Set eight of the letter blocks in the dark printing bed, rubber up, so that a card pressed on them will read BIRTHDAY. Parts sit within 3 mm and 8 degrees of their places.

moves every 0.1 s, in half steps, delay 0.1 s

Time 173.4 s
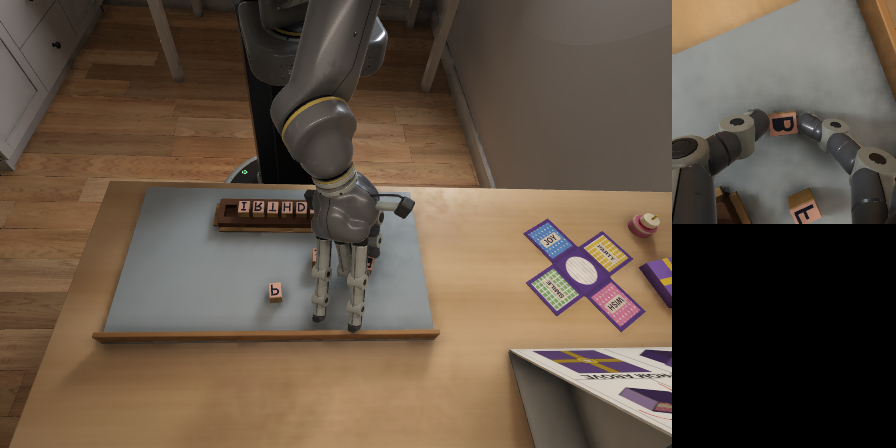C557 R524639325535592481458497409023t500475676i530619662m500521678r470620661e520499398

Ri500497502r500498502
R500492500i500497502
R498478500i500495503r500499500
R494462505500506500500i500494504r500499500
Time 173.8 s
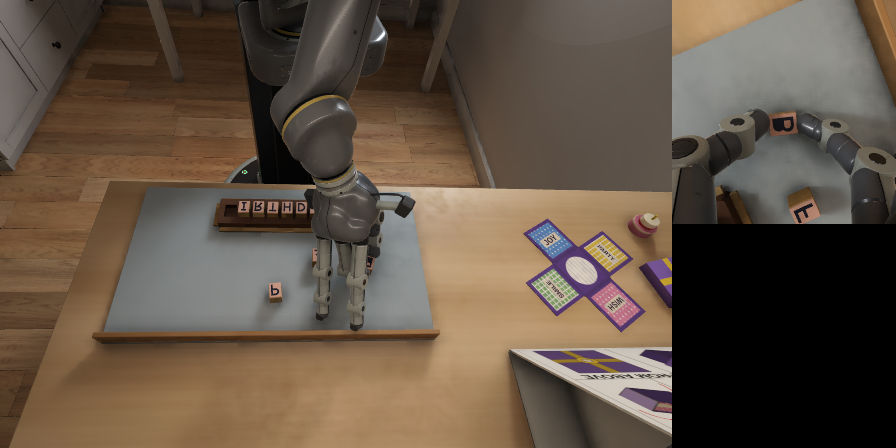C557 R524637325535592481458497410023t500475676i530614666m500521678r470614666e519498400

R487452507500516502500i500494504r500498501
R475458513500536502500i500494503r500494504
R460474522500558504500e496472563
R450488527500570504500e502478560
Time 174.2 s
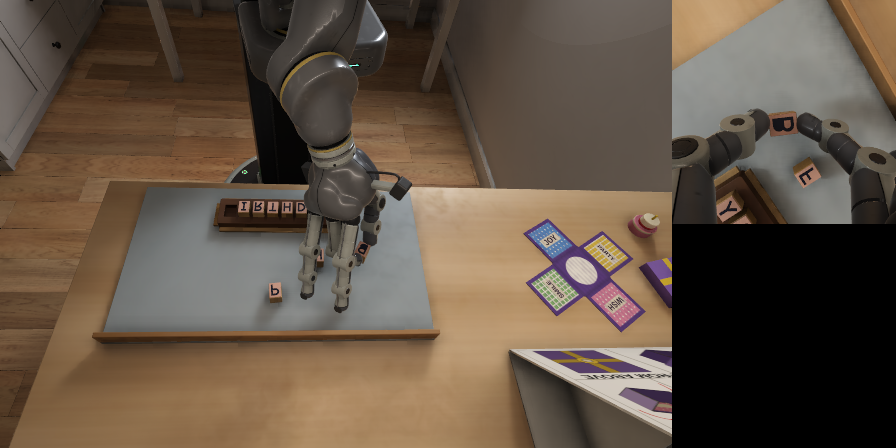C557 R518628328527592472435496424023t500475676i530606670m500521678r470609669e516491412

R448496527500574504500e509484553
R446500525501574506500i500500501r500498501e525494546
R450502523503572506500e552508539
R452502521503572506500e584524532
